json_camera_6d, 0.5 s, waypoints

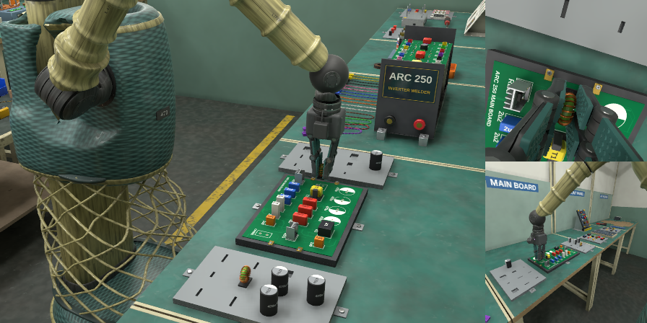R 191 14 1334, 0 90 44, 92 17 -34, 13. Base. Camera 639, 0 -90 -43
{"arm": {"position": [0.191, 0.014, 1.334], "rotation": [0.381, -0.405, 0.831, 0.924, 0.166, -0.343], "gripper": 0.013}, "base": [0.000, 0.000, 0.000]}

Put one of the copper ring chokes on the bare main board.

{"arm": {"position": [0.190, 0.029, 1.323], "rotation": [0.380, -0.398, 0.835, 0.925, 0.162, -0.343], "gripper": 0.000}, "base": [0.000, 0.000, 0.000]}
